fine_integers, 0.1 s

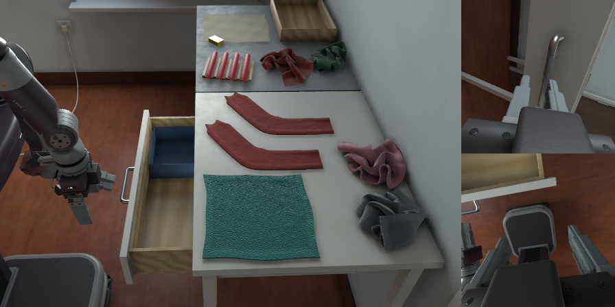R 347 -129 255, 4 1 -100, 1 -100 -1, 85. L 323 132 53, 91 0 -41, 41 -4 91, 25. Base. Camera 623 -796 1015, 6 74 -67, 100 -6 2
34659,-12888,25533,-31303,-160,-620,8492,32251,13178,5318,15461,14875,10059,2548,0,0,0

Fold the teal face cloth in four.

35841,-13040,25815,-31344,-245,-896,8342,31973,15081,4864,16718,15696,9289,2384,-21,-1,1
